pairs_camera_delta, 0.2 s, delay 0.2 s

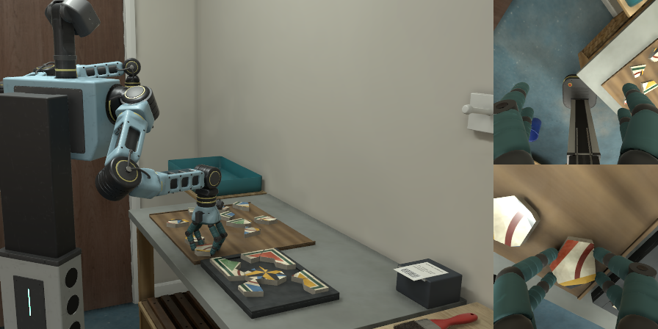R -123 251 1651, -2 98 22, 89 12 -45, 42, tips 18 -29 130, 19 29 130, -19 33 131, -19 -34 131. L -438 -154 2090, -2 98 22, 94 9 -32, 112, tips 19 66 131, 19 -66 131, -19 -66 131, -19 66 131. Base. Camera 636, 2 -98 -22

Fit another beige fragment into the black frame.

R: position x=+36 y=-23 z=-28 rotation rx=-0.2 ry=+10.0 rz=+2.3 grip=-15 thumb thumb_x=+0 thumb_y=+5 thumb_z=-1 index index_x=+0 index_y=-11 index_z=-2 middle middle_x=+0 middle_y=-15 middle_z=-3 ring ring_x=+0 ring_y=+17 ring_z=-4 | L: position x=+0 y=+0 z=+0 rotation rx=+0.0 ry=+0.0 rz=-0.1 | base forward=+0 left=+0 turn_left=+0.0
